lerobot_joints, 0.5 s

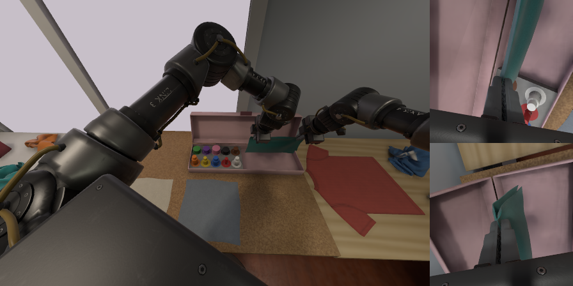R joints 99 6 -117 61 -48 7 -147, 733 -64 986, 39 21 -90, -78 -43 -45, 2. L joints 108 0 -126 85 -66 -3 112, 636 114 985, 39 22 -90, -79 -43 -44, 2. Torso joints 766. Base. Head 30 47. Camera 120 40 1462, 59 34 -73, 50 -87 0
{"right_j1.pos": 99.5, "right_j2.pos": 6.1, "right_j3.pos": -117.3, "right_j4.pos": 61.4, "right_j5.pos": -47.5, "right_j6.pos": 7.0, "right_j7.pos": -146.7, "right_grip.pos": 2, "left_j1.pos": 108.5, "left_j2.pos": 0.2, "left_j3.pos": -126.3, "left_j4.pos": 84.6, "left_j5.pos": -65.9, "left_j6.pos": -2.7, "left_j7.pos": 112.0, "left_grip.pos": 2, "t1.pos": 766.0, "forward.pos": 0.0, "left.pos": 0.0, "turn_left.pos": 0.0, "pan.pos": 30.1, "tilt.pos": 46.9}

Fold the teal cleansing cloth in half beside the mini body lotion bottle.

{"right_j1.pos": 94.8, "right_j2.pos": -0.2, "right_j3.pos": -119.7, "right_j4.pos": 46.3, "right_j5.pos": -43.2, "right_j6.pos": 11.3, "right_j7.pos": -150.8, "right_grip.pos": 0, "left_j1.pos": 103.5, "left_j2.pos": 1.4, "left_j3.pos": -125.9, "left_j4.pos": 76.8, "left_j5.pos": -65.4, "left_j6.pos": -7.2, "left_j7.pos": 104.8, "left_grip.pos": 4, "t1.pos": 766.2, "forward.pos": 0.0, "left.pos": 0.0, "turn_left.pos": 0.0, "pan.pos": 30.0, "tilt.pos": 47.1}
